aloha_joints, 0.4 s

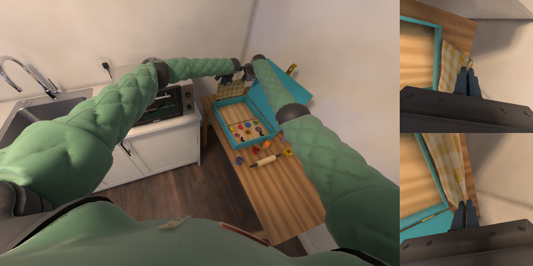R joints 64 5 -34 31 41 -61 72, 1165 -125 225, 43 24 -87, 77 41 49, 4. L joints 79 7 -100 49 58 -66 -8, 1086 26 230, 44 24 -87, 76 41 50, 3. Torso joints 921. Base. Camera 146 13 871, 58 11 -80, 18 -98 0
[1.379, 0.128, -1.750, 0.854, 1.007, -1.158, -0.137, 0.03, 1.111, 0.079, -0.600, 0.539, 0.717, -1.057, 1.257, 0.04, 0.921, 0.000, 0.000, 0.000]

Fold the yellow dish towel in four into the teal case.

[1.349, 0.134, -1.791, 0.919, 0.974, -1.151, -0.045, 0.00, 0.999, 0.141, -0.599, 0.708, 0.698, -1.072, 1.299, 0.06, 0.921, 0.000, 0.000, 0.000]
